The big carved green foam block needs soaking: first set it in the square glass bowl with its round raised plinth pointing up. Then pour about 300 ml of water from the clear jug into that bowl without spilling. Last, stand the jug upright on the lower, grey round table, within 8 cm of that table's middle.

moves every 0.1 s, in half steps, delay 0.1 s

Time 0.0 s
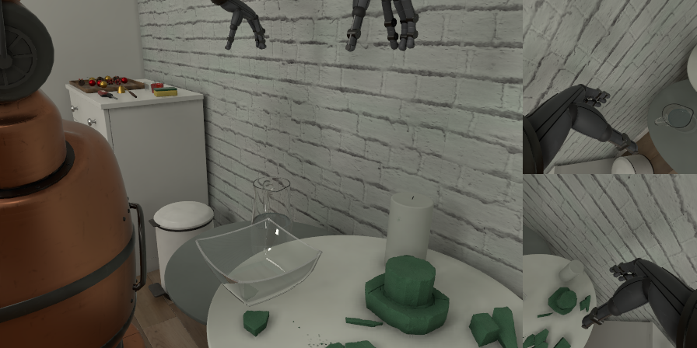C520 R543507404501600500584499555081t513490603i518589604m503590605r489590602e460431357 L491510512500600500417500445080t513510603i518411604m503411605r489410602e403436473

hold
R500504500 L500504500
R500518500e500518500 L500518500e500518500
R500534500e500536500 L500534500e500536500
R500546500e500544500 L500546500e500544500
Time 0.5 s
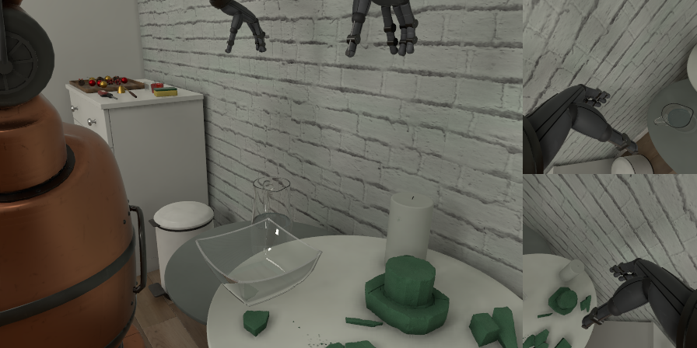C520 R543511405501600500584500555081t513490603i518589604m503590605r489590602e460435357 L491515512500600500417500445080t513510603i518411604m503411605r489410602e403440473

R500548500e502542500 L500548500e502542500
R498544500e502540500 L498544500e502540500
R498540500e500538500 L498540500e500538500
R500536500e498538500 L500536500e500538500
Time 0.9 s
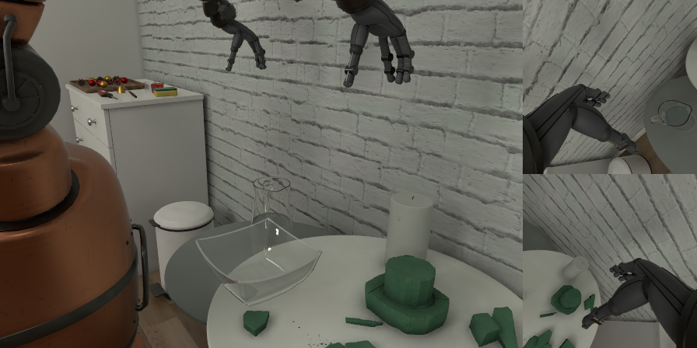C520 R543521405501600500584499555081t513490603i518589604m503590605r489590602e461444357 L491525512500600500417500445080t513510603i518411604m503411605r489410602e404449473

R500528500e496538499 L500528500e496538499
R500516500e495528497 L500516500e494528499
hold
hold
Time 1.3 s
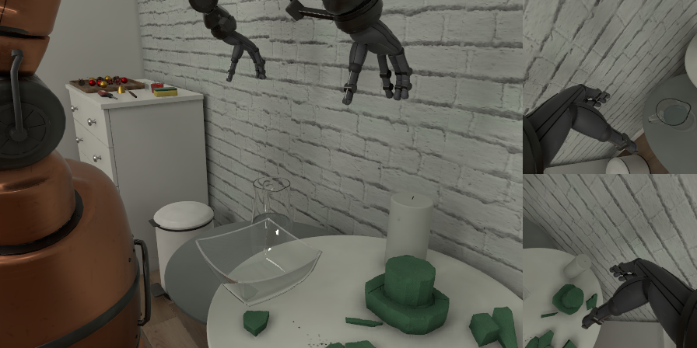C520 R543525405501600500584499555081t513490603i518589604m503590605r489590602e460450357 L491529512500600500417500445080t513510603i518411604m503411605r489410602e403455473

hold
hold
R504512499500508500500
R510526500500516500500
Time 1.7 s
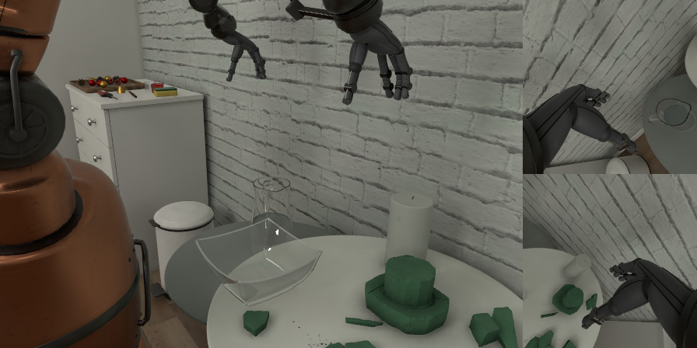C520 R543526404501600500585499553081t513490603i518589604m503590605r489590602e460450358 L491529512500600500417500445080t513510603i518411604m503411605r489410602e403454473

R520548503500526500500
R528568503500532500500
R534584502500534500500
R541594501500534500500
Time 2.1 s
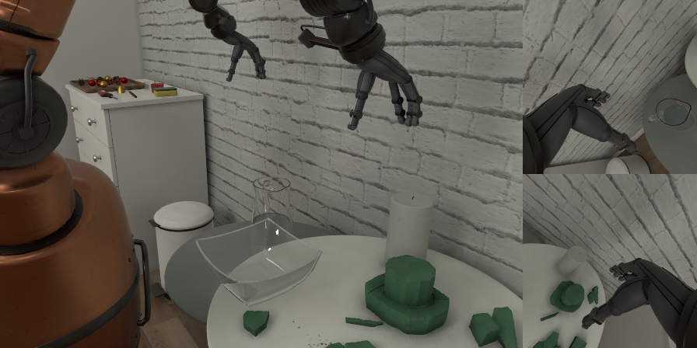C520 R549541405500600500595500532081t513490603i518589604m503590605r489590602e467453371 L491529512500600500417500445080t513510603i518411604m503411605r489410602e403454473

R540598503500532500500
R540598503500530500500
R539598501499530498500
R537598501499530498500
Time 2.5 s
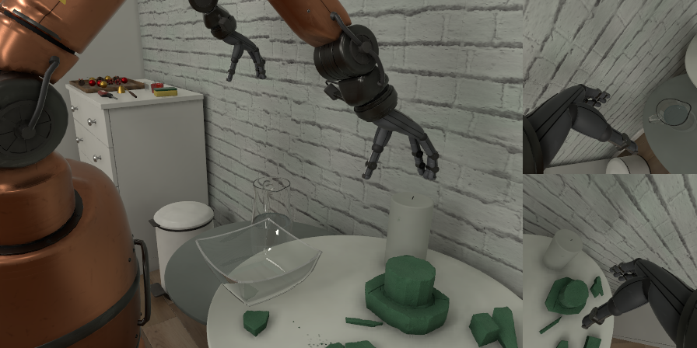C520 R558563406500600500600500509081t513490603i518589604m503590605r489590602e477466391 L491529512500600500417500445080t513510603i518411604m503411605r489410602e403454473

R534598504500530500500
R533598502500530500500
R525590500500526500500
R518574500500524498500
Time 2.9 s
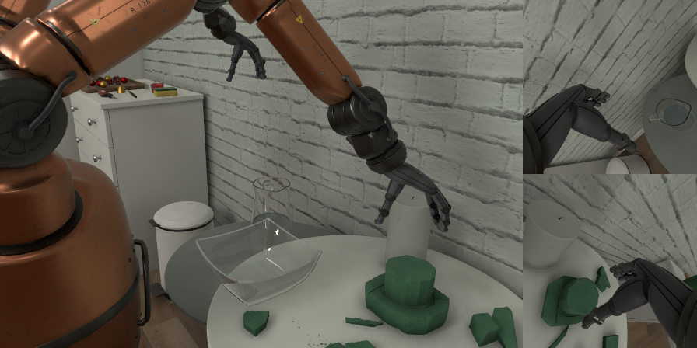C520 R565584406499600500599501487081t513490603i518589604m503590605r489590602e484485405 L491529512500600500417500445080t513510603i518411604m503411605r489410602e403454473

R512556501500520498500
R508540502500514500500
R504522501
hold
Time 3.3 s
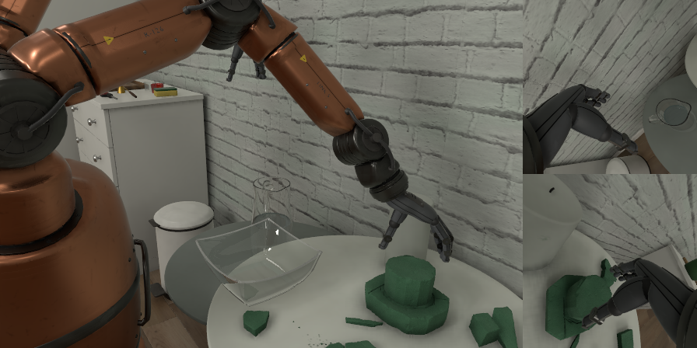C520 R567593407500600500597500476081t513490603i518589604m503590605r489590602e486496411 L491529512500600500417500445080t513510603i518411604m503411605r489410602e403454473

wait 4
Rt500497499i500504498m500501499
Rt500490495i500511494m500507496r500504498
Rt500484491i500515491m500515491r500511494
Rt499483488i500519486m500516489r500514491
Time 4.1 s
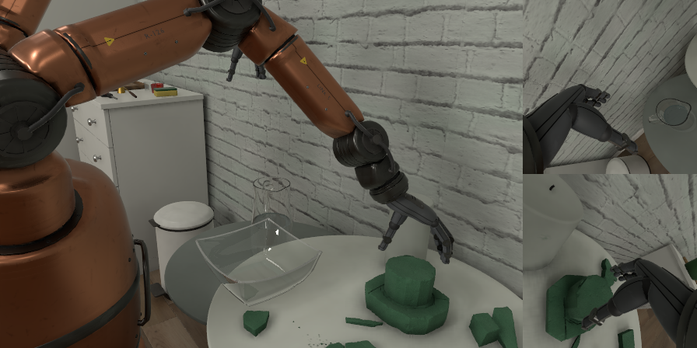C520 R567593407500600500597500476081t513484601i518593603m503593603r489592601e486496411 L491529512500600500417500445080t513510603i518411604m503411605r489410602e403454473

Rt499488490r500514490
Ri500507493m500509493
Rt499497497i500504496r500508493
Rt501499498r500505496
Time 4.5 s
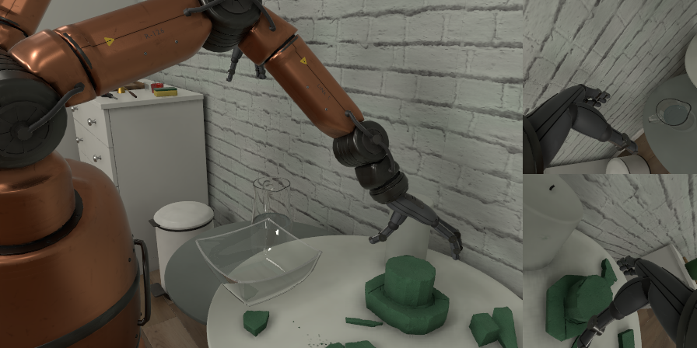C520 R567593407500600500597500476081t512470590i518609591m503608592r489607591e486495411 L491529512500600500417500445080t513510603i518411604m503411605r489410602e403454473

R500502498t501502502i500494504m500495504r500495504
R499512498t501510508i500494505m500495504r500496504
R497522497m500495504r500495504
R497532497t500503503i500496504m500495504r500495504
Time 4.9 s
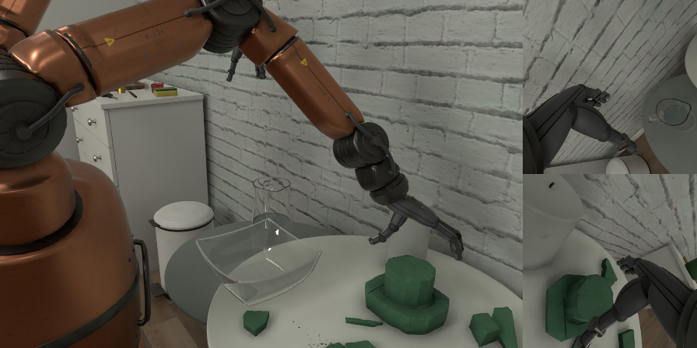C520 R567595406500600500597500476081t512474594i518605594m503606595r489606592e487497411 L491529512500600500417500445080t513510603i518411604m503411605r489410602e403454473

R499540498i500495503m500495503
R500540498t500498498m500496503
R500534500t500501500
R498526500t500503502m500499501
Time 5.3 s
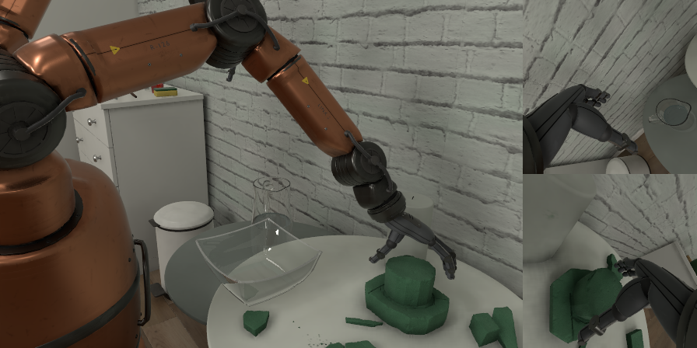C520 R567604406500600500597500476081t513475595i518600597m503601598r489601596e488504412 L491529512500600500417500445080t513510603i518411604m503411605r489410602e403454473

R498520500
Rt500501500m500499501
R500502500t500504502i500496502m500497501
Rt500506503i500495503m500496502r500493504
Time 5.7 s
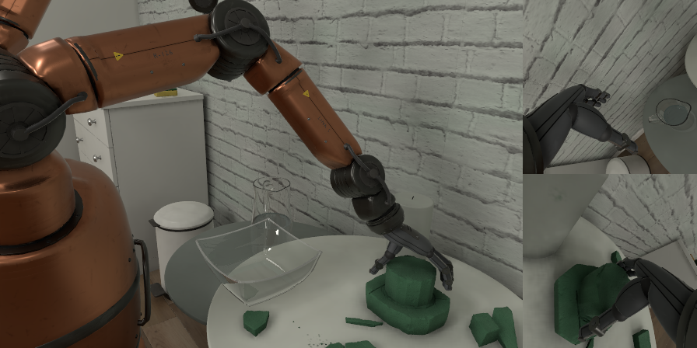C520 R567607406500600500597500476081t513478597i518599598m503600599r489601596e489506412 L491529512500600500417500445080t513510603i518411604m503411605r489410602e403454473

Rt500499500i500498502m500495503r500494503
Rt500510505i500492505m500489505r500487506
Rt500502502i500500501m500489505r500488504
Rt500498499i500503498m500489503r500489503
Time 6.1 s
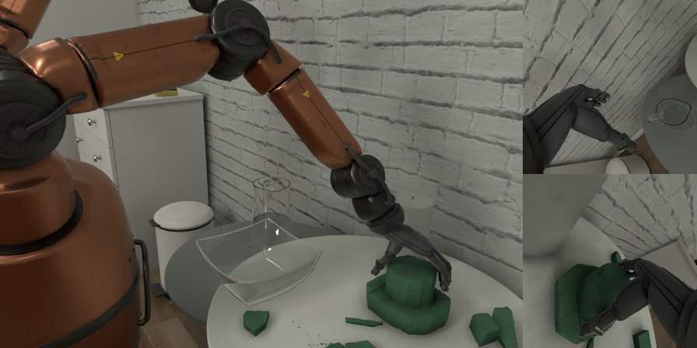C520 R567607406500600500597500476081t512483600i518595601m503592603r489592601e489506412 L491529512500600500417500445080t513510603i518411604m503411605r489410602e403454473

Rm500491501r500487501
Rm500488500r500488500
Rt500504501i500495502m500501500r500502500
Rt500511504i500492504m500503500r500507500
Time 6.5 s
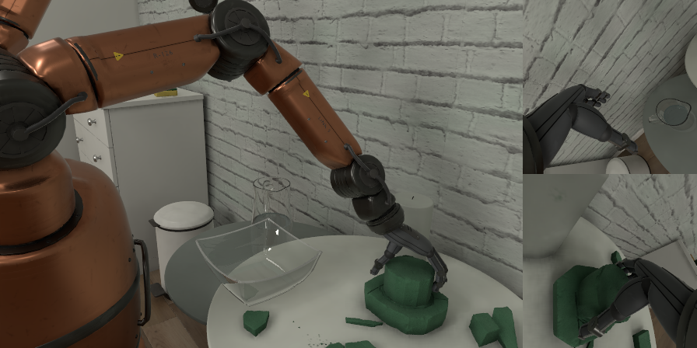C520 R567607406500600500597500476081t513478597i518599599m503581605r489579602e489506412 L491529512500600500417500445080t513510603i518411604m503411605r489410602e403454473

Rt499517506i500489505m500502500r500508499
Rm500497500r500501500
Rt500508503m500494501
Rr500497501
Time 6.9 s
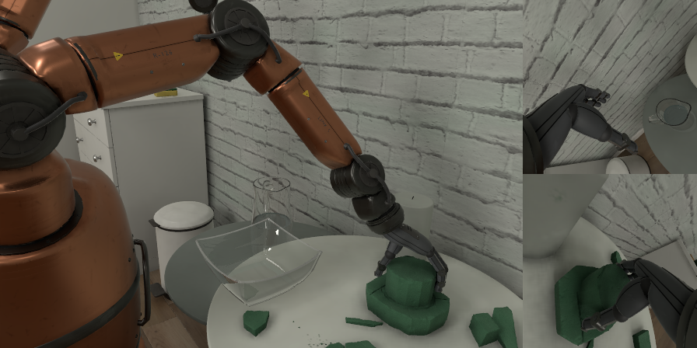C520 R567607406500600500597500476081t512488601i518592602m503585605r489585602e489506412 L491529512500600500417500445080t513510603i518411604m503411605r489410602e403454473

Ri499495502
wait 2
R500478500
R500452500
R500426500
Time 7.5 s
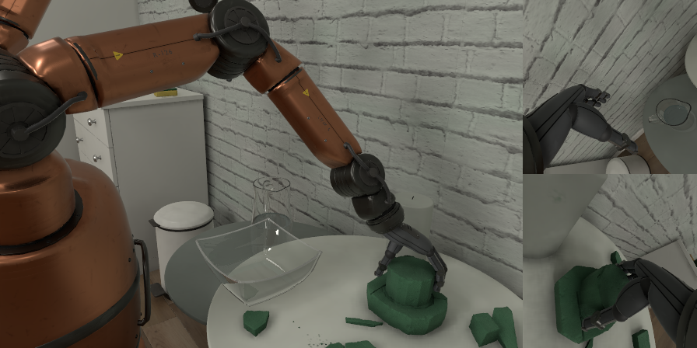C520 R567604406500600500597500476081t512487601i517590603m503583606r489583603e488502412 L491529512500600500417500445080t513510603i518411604m503411605r489410602e403454473

R498410500500502500500
R491402504
R475404509
R449422517
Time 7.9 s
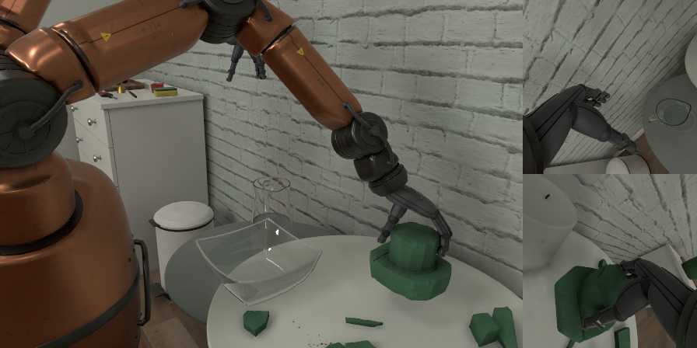C520 R565584406500600500597500475081t512488602i517590603m503583606r489583603e481486411 L491529512500600500417500445080t513510603i518411604m503411605r489410602e403454473

R425446523500498500500
R409472528t500504501
R405492529498498500500
R402502530
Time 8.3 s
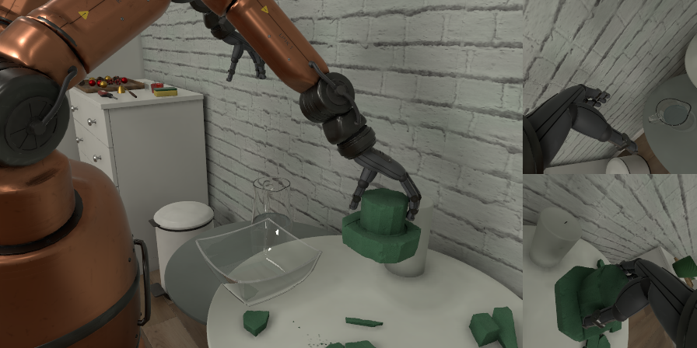C520 R548575412500600501597500477081t512490602i517589603m503582606r489583603e465475417 L491529512500600500417500445080t513510603i518411604m503411605r489410602e403454473

R402504530t500513504i500489504m500489499
R400506530m500488499
R400506530500498502500i500488503
R403504528t501514504i499490503m501493500
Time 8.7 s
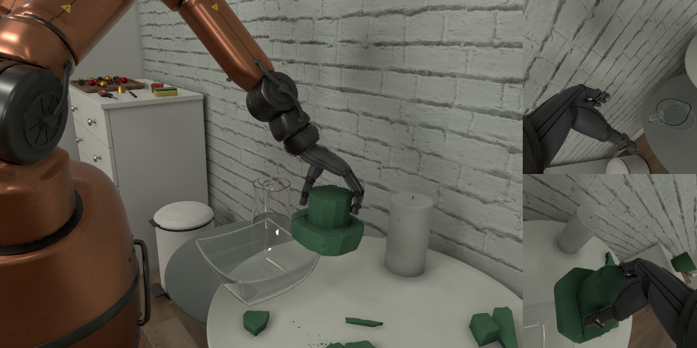C520 R526576419500600500597500477080t512490603i518588605m503577606r489583603e447473425 L491529512500600500417500445080t513510603i518411604m503411605r489410602e403454473

R407504529i499490502m501495499
R415504527t500514503i499493501
R427504522500498500500
R442504517
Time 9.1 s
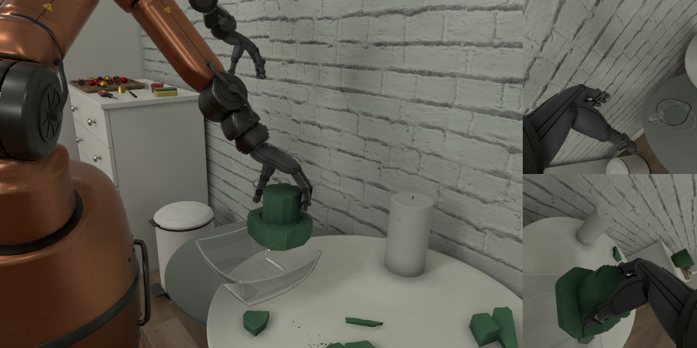C520 R506577425500600500598500478076t513492604i517584605m504577605r489583603e429473429 L491529512500600500417500445080t513510603i518411604m503411605r489410602e403454473

R458502513m500493500
R476500507
hold
hold
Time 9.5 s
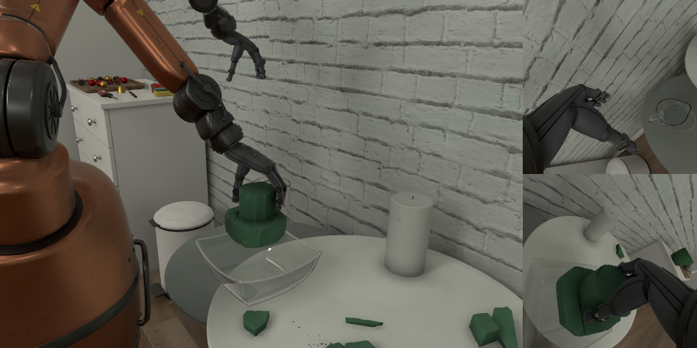C520 R498577427500600500598500479070t512496605i517582606m504576606r489583603e423474429 L491529512500600500417500445080t513510603i518411604m503411605r489410602e403454473

hold
R497520503500498500500t499510502i500495501m500491500
R494544507i500493501
R495566505500498500500
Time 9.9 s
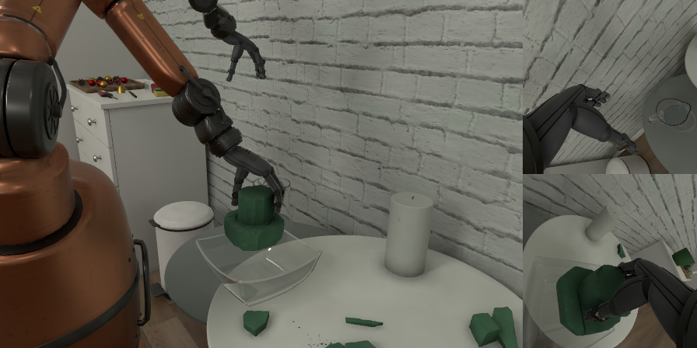C520 R498582428500600500598500480069t512497605i517581606m504575606r489583603e424477432 L491529512500600500417500445080t513510603i518411604m503411605r489410602e403454473

R497578503
R498576500i500495500
R498566500
R500550498
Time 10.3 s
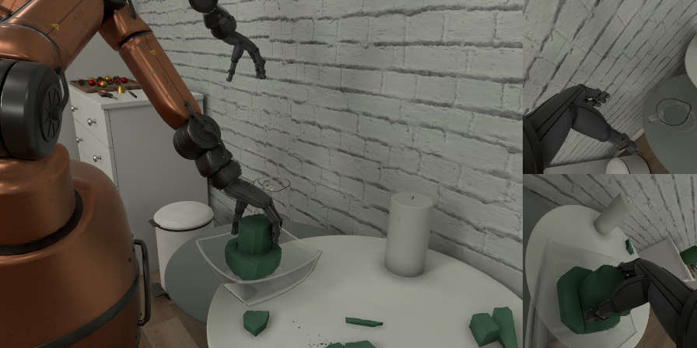C520 R497599429500600500598500481065t512498606i517578606m504574606r489583603e429490439 L491529512500600500417500445080t513510603i518411604m503411605r489410602e403454473

R500534500t500506501i500498500m500494499
R498516500t500501500i500500501m500498500
R500504500t500498499i500502500m500501500r500501500
Rt500496499i500504500m500504500r500504500
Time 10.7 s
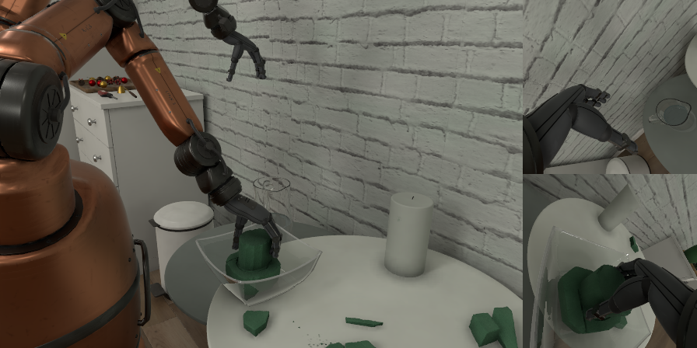C520 R497603429500600500598500480066t512498605i517579606m503574606r489583603e430494440 L491529512500600500417500445080t513510603i518411604m503411605r489410602e403454473

Rt500494498i500504500m500506500r500506499
Rt500485494i500517494m500520496r500514494
Rt498483492m500519495r500510495
Rt501489495m500516495r500508496
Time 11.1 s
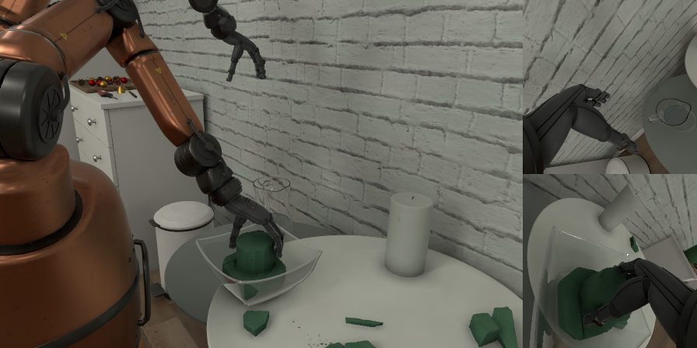C520 R497603429500600500598500481081t511483600i517594601m503593603r489596598e430494440 L491529512500600500417500445080t513510603i518411604m503411605r489410602e403454473

Rt501496498
Rt502500500
hold
Rt501500500i500501500
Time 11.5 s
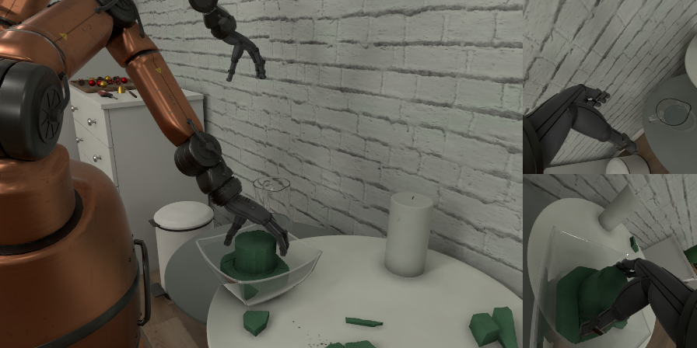C520 R497603429500600500598500481081t513482599i517596600m503598601r489598598e430494440 L491529512500600500417500445080t513510603i518411604m503411605r489410602e403454473

hold
hold
hold
Rt499500500
